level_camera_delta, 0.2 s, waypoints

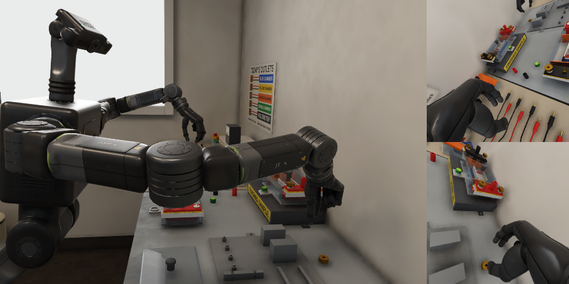R 263 327 741, 0 100 0, 59 0 81, 37, tips 15 21 124, 24 73 125, 6 73 125, -10 40 66, -21 39 59. L -83 250 1335, 0 100 0, -92 0 39, 30, tips 15 -24 124, 24 -70 126, 7 -70 125, -10 -40 66, -21 -39 60. Base. Camera 442, 0 19 98, 100 -3 0

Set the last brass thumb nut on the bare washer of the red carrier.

R521542481500503500499t500500500i500500500m500500500r500500499l500500500 L500500500500500500499t500500500i500500500m500500500r500500499l500500500 B500500500
